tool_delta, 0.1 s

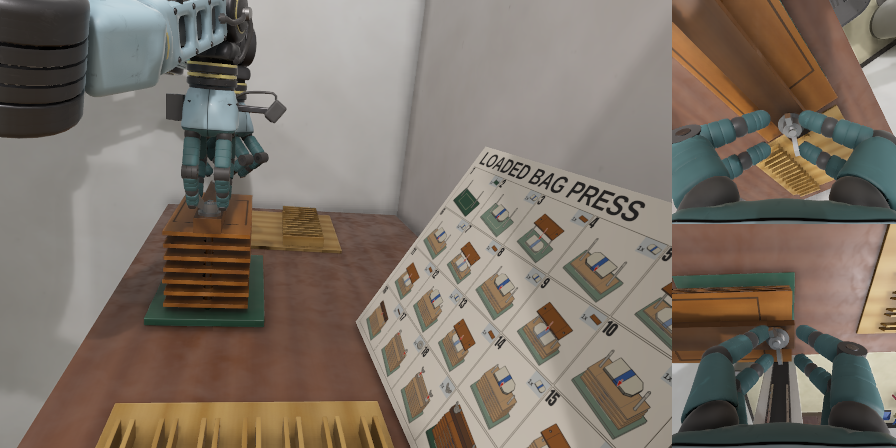R -149 154 627, 0 100 1, 13 1 -99, 26, tips 18 -22 131, 19 20 131, -19 19 131, -19 -20 131. L -171 177 825, 0 100 0, -86 0 51, 24, tips 19 20 109, 19 -20 109, -19 -21 109, -19 23 110. Base. Camera 333, 3 27 96, 100 -10 0

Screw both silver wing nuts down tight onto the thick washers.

R500504500500500503499t500502499i500500500m500500500r500500500 L501496500500500503501t500500500i500499501m500500500r500498499 B500500500
